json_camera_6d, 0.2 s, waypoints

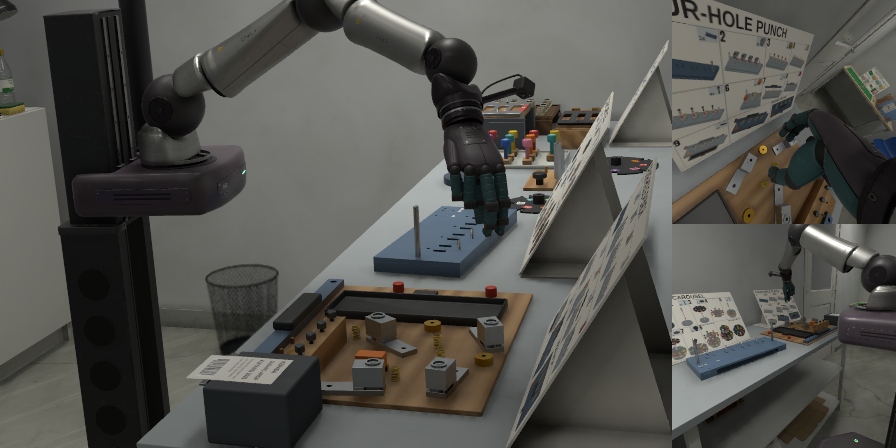R 210 -5 1436, 6 97 25, 15 24 -96, 50, tips 15 15 124, 23 79 125, 6 79 125, -10 40 66, -22 39 60. Base. Camera 568, -6 -97 -25
{"arm": {"position": [0.210, -0.005, 1.436], "rotation": [0.987, -0.094, 0.131, 0.150, 0.240, -0.959], "gripper": 0.050, "thumb": [0.015, 0.015, 0.124], "index": [0.023, 0.079, 0.125], "middle": [0.006, 0.079, 0.125], "ring": [-0.010, 0.040, 0.066], "little": [-0.022, 0.039, 0.060]}, "base": [0.000, 0.000, 0.000]}

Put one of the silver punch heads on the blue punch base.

{"arm": {"position": [0.212, 0.020, 1.442], "rotation": [0.987, -0.093, 0.131, 0.150, 0.239, -0.959], "gripper": 0.050, "thumb": [0.015, 0.014, 0.124], "index": [0.023, 0.080, 0.125], "middle": [0.006, 0.080, 0.125], "ring": [-0.010, 0.040, 0.066], "little": [-0.021, 0.039, 0.060]}, "base": [0.000, 0.000, 0.000]}
